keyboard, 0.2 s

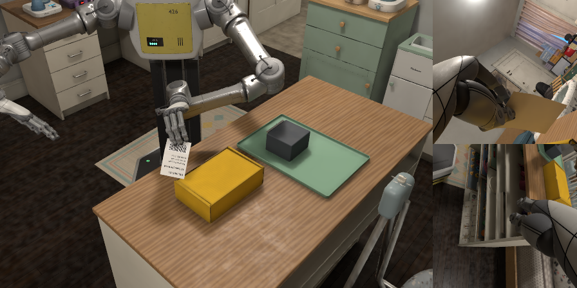R -652 840 1098, -12 94 -32, 97 18 18, 39, tips 30 105 101, 28 155 105, 5 165 110, -19 157 105. L -124 793 1025, 24 56 -79, 21 77 60, 0, tips 18 -46 134, 25 -60 134, 6 -57 135, -11 -56 131. Base. Camera 1822, -1 62 79, 100 1 0

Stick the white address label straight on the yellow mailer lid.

R> d41 s9 i1 e2 j1 L> d28 r2 s3 k3 e6 j4 B 0 0 0.1
